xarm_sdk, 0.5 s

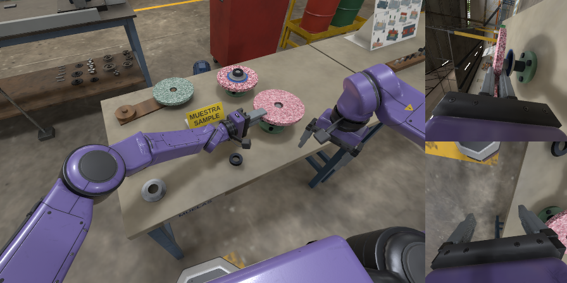R 321 -391 131, 0 0 -100, 88 47 0, 94. L 535 -324 97, 24 -97 0, 0 0 -100, 13. Base. Head -17 52. Camera 123 -23 568, 58 -18 -79, -29 -96 0
right.set_servo_cartesian([321.0, -391.0, 131.4, -179.7, 0.0, 118.3])
right.set_gripper_position(850)
left.set_servo_cartesian([535.0, -323.5, 96.7, -90.3, 0.1, -165.9])
left.set_gripper_position(116)
base.move(0.0, 0.0, 0.0)
head.move(-16.9, 52.3)

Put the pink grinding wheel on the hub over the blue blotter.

right.set_servo_cartesian([320.3, -390.6, 131.8, -179.7, 0.1, 118.4])
left.set_servo_cartesian([534.6, -322.7, 69.1, -89.1, 0.1, -165.9])
left.set_gripper_position(5)
base.move(0.1, 0.0, 0.0)
head.move(-16.8, 52.2)
